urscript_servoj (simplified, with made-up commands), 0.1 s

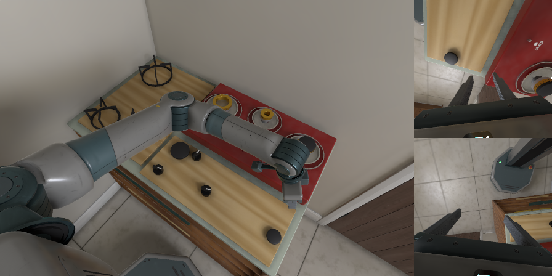R joints 91 75 -67 141 -71 105 -111, 360 -357 296, -1 0 -100, 0 100 0, 128. L joints 71 17 -76 99 62 -86 33, 629 -42 119, 22 -21 -95, 70 71 1, 58. Torso joints 712. Base. Camera 256 -64 827, 36 43 -83, 77 -64 0
right: servoj([1.5819, 1.3056, -1.1651, 2.4608, -1.2358, 1.8281, -1.9432])
right: rq_move(0)
left: servoj([1.2356, 0.2923, -1.3296, 1.7219, 1.0905, -1.4935, 0.5725])
left: rq_move(140)
set_torso([0.712])
set_base([0.000, 0.000, 0.0000])

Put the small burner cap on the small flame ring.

left: servoj([1.1796, 0.2576, -1.3674, 1.8603, 1.0175, -1.5359, 0.7339])
set_base([0.000, 0.000, 0.0004])
